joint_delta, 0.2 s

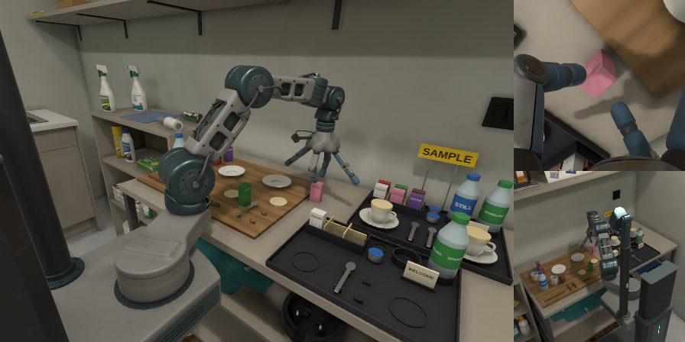R joints -25 45 33 72 0 75 -22, 640 -91 960, 0 0 -100, 100 3 0, 44, tips 0 -31 157, 124 0 138, 0 31 158, -124 0 138. Torso joints 548. Base. Camera -156 -414 1319, 74 55 -39, 60 -80 3

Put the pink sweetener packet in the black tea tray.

R493508507520500472494491t500503500i500500500m500494500r500500500 B500500500
